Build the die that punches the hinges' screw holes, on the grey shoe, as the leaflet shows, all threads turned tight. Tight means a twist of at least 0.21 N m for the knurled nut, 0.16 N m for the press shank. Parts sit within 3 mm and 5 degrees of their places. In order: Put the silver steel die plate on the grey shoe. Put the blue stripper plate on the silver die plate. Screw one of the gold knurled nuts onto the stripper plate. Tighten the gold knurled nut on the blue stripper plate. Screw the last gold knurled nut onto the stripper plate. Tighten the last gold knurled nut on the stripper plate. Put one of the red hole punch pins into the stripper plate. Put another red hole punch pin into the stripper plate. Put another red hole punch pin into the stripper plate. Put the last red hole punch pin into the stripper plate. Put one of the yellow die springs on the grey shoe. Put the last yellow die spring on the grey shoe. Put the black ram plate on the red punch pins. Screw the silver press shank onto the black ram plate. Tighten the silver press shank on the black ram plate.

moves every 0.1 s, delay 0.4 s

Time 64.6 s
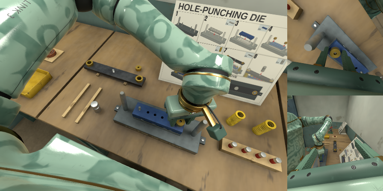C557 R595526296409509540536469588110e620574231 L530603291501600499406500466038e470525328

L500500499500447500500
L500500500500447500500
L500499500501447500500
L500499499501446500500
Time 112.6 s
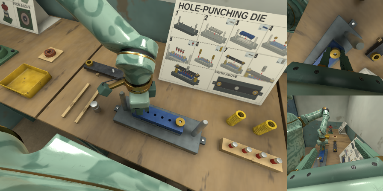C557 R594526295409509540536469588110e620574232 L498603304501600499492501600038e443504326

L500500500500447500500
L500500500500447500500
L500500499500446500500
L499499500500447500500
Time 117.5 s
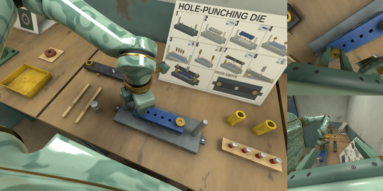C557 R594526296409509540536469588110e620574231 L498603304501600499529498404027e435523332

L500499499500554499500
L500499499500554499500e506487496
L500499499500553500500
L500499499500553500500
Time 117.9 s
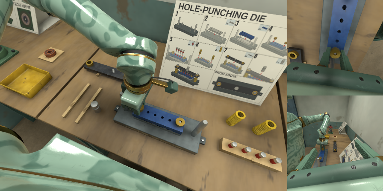C557 R594526296409509540536469588110e620574231 L498603304501600499441500420027e437517330

L500499499500553499500
L500499499500553499500
L499499499500554499500
L499499499500554500500
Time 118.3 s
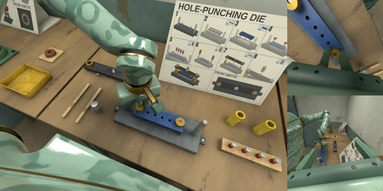C557 R595526296409509540536469588110e620574231 L498604304501600499401501489027e440512329

L499499499500553500500
L499499499500553500500
L499499499500549500500
L499499499500530500500
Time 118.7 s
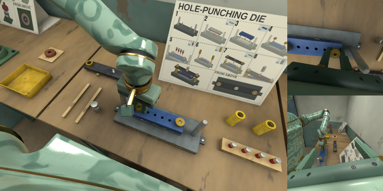C557 R595526296409509540536469588110e620574231 L498604304501600499425502566027e442508328

L499499499500511500500
hold
hold
L499499499500499500511
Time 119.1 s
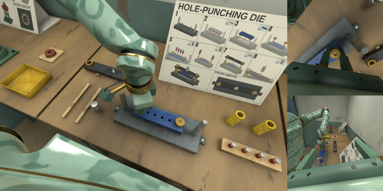C557 R595526296409509540536469588110e620574231 L499604304501600499484501599027e443505327

L499500499500495500500
L499500500500477500500
L500500500500457500500e496504502
L500500500500448500500
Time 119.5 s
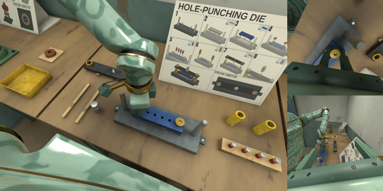C557 R595526296409509540536469588110e620574231 L499604304501600499494501600027e444505327

L500499500500446500500
L500499499500446500500
L499500499500447500500
L499500500500447500500
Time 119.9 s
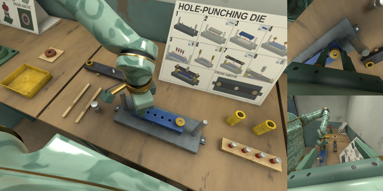C557 R594526295409509540536469588110e620574232 L498603304501600499451502587038e443506327

L500499500500447500500
L500500499500447500500
L500500500500447500500e497509502
L500500500500446500500
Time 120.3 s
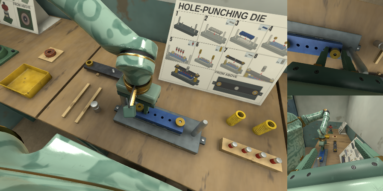C557 R594526295409509540536469588110e620574232 L498603304501600499406501533038e440510329

L500500500500446500500
L500500499500447500500
L500499500500447500500
L500499500500447500500
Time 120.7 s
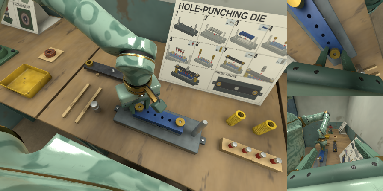C557 R594526295409509540536469588110e620574231 L498603304501600499417500444038e438516330

L500500499500447500500e496511502
L499500499500447500500
L500500500500447501500
L500500500500447501500
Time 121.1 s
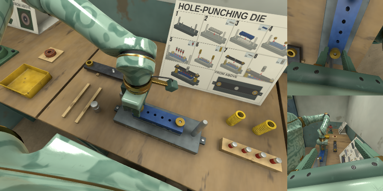C557 R594526296409509540536469588110e620574231 L498603304501600499485499401038e435522331

L500500499500446500500
L500499499500446500500e495511501
L500499500500447500500
L500500500500447500500
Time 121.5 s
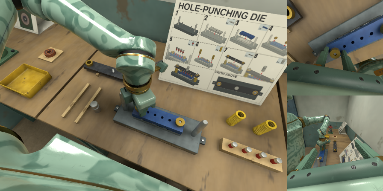C557 R594526295409509540536469588110e620574232 L498603304501600499562498421038e434527332

L500500499500447500500
L500500499500447500500
L500500500500447500500e497511500
L499500500500447500500
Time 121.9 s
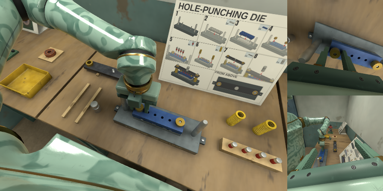C557 R594526295409509540536469588110e620574232 L498603304501600499600499492038e432533332

L500499499500450501500
L500500499500469500500
L500500500500490500500
hold
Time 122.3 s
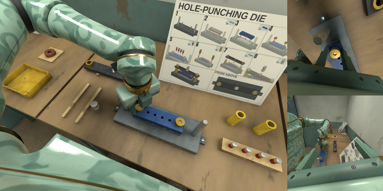C557 R594526295409509540536469588110e620574232 L498603304502600499574499567038e431539332

L500499499500501500478
hold
hold
L500500500
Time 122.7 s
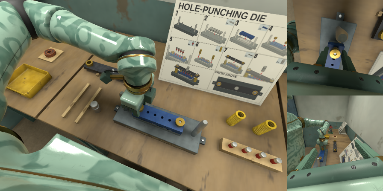C557 R594526295409509540536469588110e620574232 L498603304501600499543500590038e431541332

L500500500500503500500
L500500500500522500500
L500500500500542500500
L500500500500551500500
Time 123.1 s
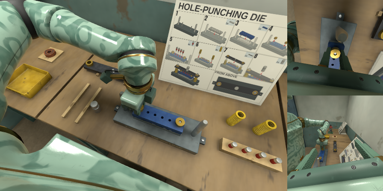C557 R594526295409509540536469588110e620574232 L498603304501600499544500590025e431541332

L500500500500552500500
L500500500500552500500
L500500500500552499500e504483499
L500500500500552499500
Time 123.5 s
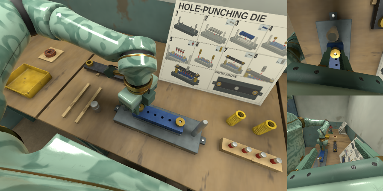C557 R594526295409509540536469588110e620574232 L498603304501600499578500563025e431537332

L500500500500552499500
L500500500500552499500
L500500500500552499500
L501500500500552499500
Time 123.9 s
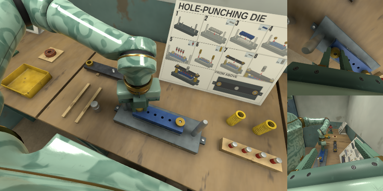C557 R594526295409509540536469588110e620574232 L498603304501600499599499488025e433530332

L501500500500552499500
L501500500500552499500
L501500500500553499500
L501500500500553499500e506486497
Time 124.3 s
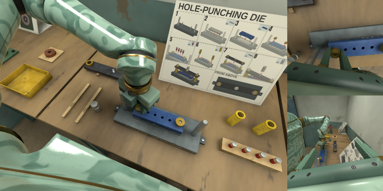C557 R594526296409509540536469588110e620574232 L498603304501600499560499420025e434525332

L501500499500552499500
L501500499500552499500
L500500499500552500500
L500500499500552500500
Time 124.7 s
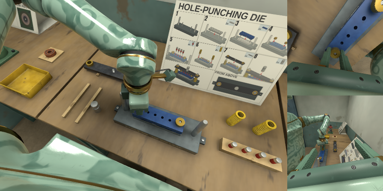C557 R594526296409509540536469588110e620574231 L498603304501600499484499401025e437519331

L500500499499550500500
L500500499499540500500
L500500499500530500500
L500500499500526500500
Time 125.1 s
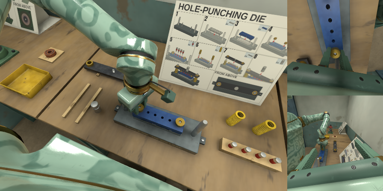C557 R595527296409509540536469588110e620574231 L498604305501600499418500443025e439514330

L500499499500526500500
L500499500500526500500
L500499500500523500500
L500499499500514500500
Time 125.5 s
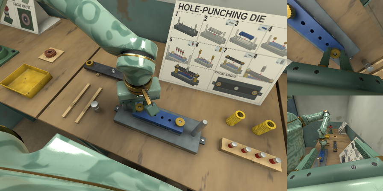C557 R595527296409509540536469588110e620574231 L498604305501600499401501489026e439512329

hold
hold
L500500500500508500500
L500500500500515500500
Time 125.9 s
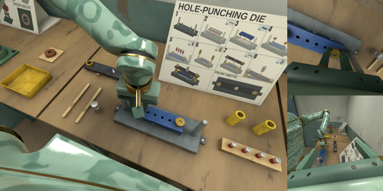C557 R595526296409509540536469588110e620574231 L499604304501600499404501527027e441510329

L500499499500517500500
L500499499500516499500
L500499500500509499500
hold
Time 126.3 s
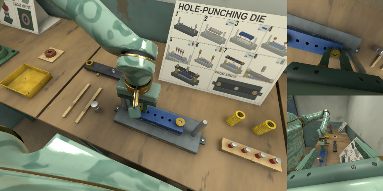C557 R595526296409509540536469588110e620574231 L499604304501600499407501537027e441510329

hold
L500499500500509500500
L500499500500516500500
L500499500500519500500
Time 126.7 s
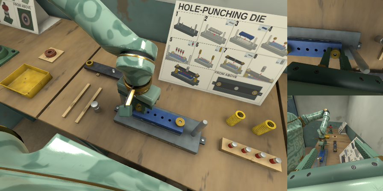C557 R595526296409509540536469588110e620574231 L498604304501600499415502552025e441509328

L499500499500518500500
L499500499500511500500
L499500499500505500500
hold
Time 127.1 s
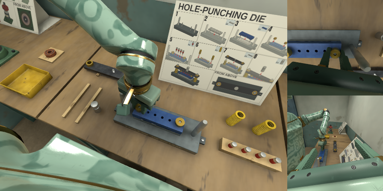C557 R595527296409509540536469588110e620574231 L498604304501600499423502563026e442508328

hold
L499500499500501500511
hold
hold
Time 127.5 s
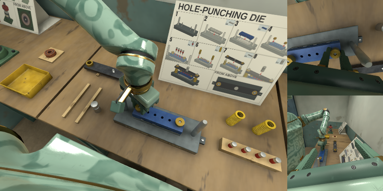C557 R595527296409509540536469588110e620574231 L498604304501600499431502572027e442508328

L500499500
hold
hold
hold
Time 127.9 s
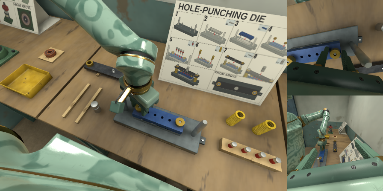C557 R595527296409509540536469588110e620574231 L498604304501600499431502573038e442508328

L500490500
L501481501500499500500
L504481503498494502500
L506483506496488503500
L509486509495485504500
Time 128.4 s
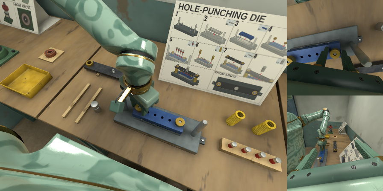C557 R595527296409509540536469588110e620574231 L498602304501600499432502573038e441507327

L512489511495484504493
L513493511495484504500e511500500
L514496512494484503500
L515498514494484503500
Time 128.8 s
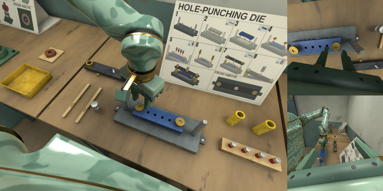C557 R595527296409509540536469588110e620574231 L501594307498600494421502561038e441504326

L515499513495485502500
L511500510496488501500
L507500507497492501500
L504500503
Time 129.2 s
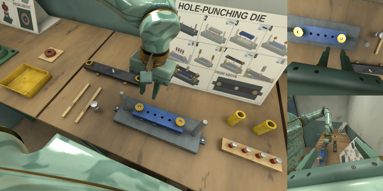C557 R594526295409509540536469588110e620574232 L507592312495599485409502542031e444505327

L501500500500499500500
hold
hold
L500499500
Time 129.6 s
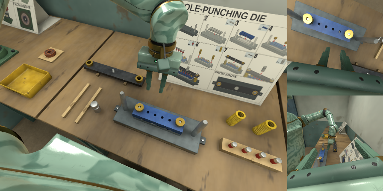C557 R594526295409509540536469588110e620574232 L511592316495597478404502527031e447508328

B498498500
B495494500
B491490500
B487486500
B483482500
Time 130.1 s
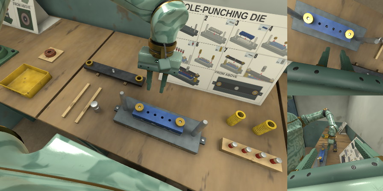C557 R594526295409509540536469588110e620574231 L511592316496597478404502527031e447508328

B480479500
B477476500
B474472500
B472469500
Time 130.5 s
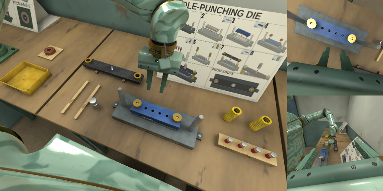C557 R594526295409509540536469588110e621574230 L511592316496597478404502527031e448508326

B470468500
B469466500
B467464500
B466463500
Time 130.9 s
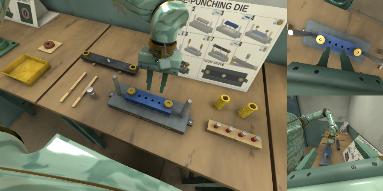C557 R594526295409509540536469588110e620574231 L511592316496597478404502527031e448508328

B465463500
B466463500
B466463500
B467464500
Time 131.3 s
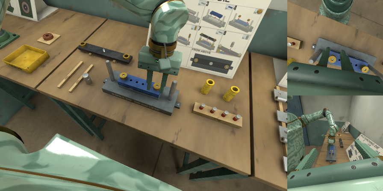C557 R594526295409509540536469588110e621574229 L511592316496597478404502527031e449508325

B468466500
B470468500
B472469501
B474472501
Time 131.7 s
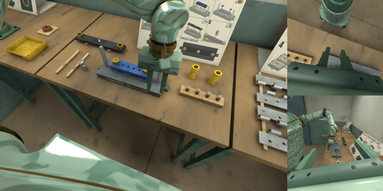C557 R594526295409509540536469588110e621574229 L511592316496598478404502527031e448508325

L500500500 B476475500
B480478499
B483482500
B486486500
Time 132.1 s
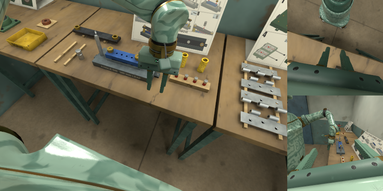C557 R594526295409509540536469588110e621574230 L511592316496598478404502527031e448508326

B490489500
B494493500
hold
hold
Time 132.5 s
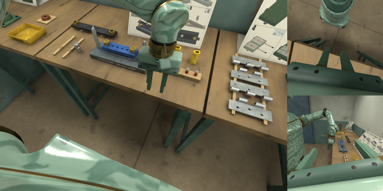C557 R594526295409509540536469588110e620574231 L511592316496598478404502527031e447508327

hold
hold
hold
hold
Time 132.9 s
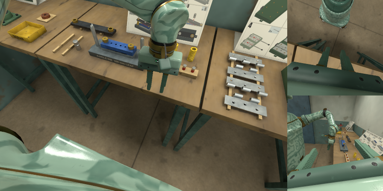C557 R594526295409509540536469588110e620574232 L511592316496598478404502527031e447508328

hold
L502501502499497500500
L506501505497493501500
L510503508496489501500
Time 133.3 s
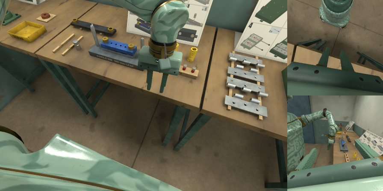C557 R594526295409509540536469588110e620574232 L511592316496598478404502527031e447508328

L514504511495486501500
L516505513494485501500
L518505514493484500500
L518505515493483499500
